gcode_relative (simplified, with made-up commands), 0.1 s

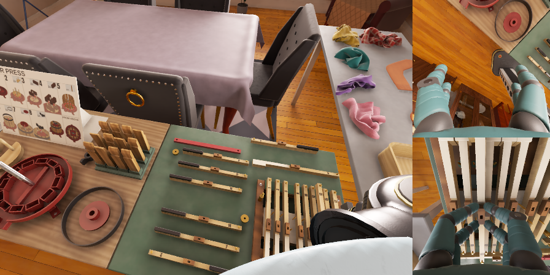R 99 -415 88, 2 1 -100, 59 80 2, 6, tips 18 -11 131, 19 12 130, -19 12 131, -19 -11 130. L 338 407 371, 0 0 -100, 0 -100 0, 112, tips 19 66 131, 19 -66 131, -19 -66 131, -19 66 131. Base. Camera 119 -31 729, 56 -25 -79, -41 -91 0

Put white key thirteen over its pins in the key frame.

T1 G91 G1 X-0.3 Y0.2 Z-2.3 A-0.3 B-0.4 C0.0 S0.0
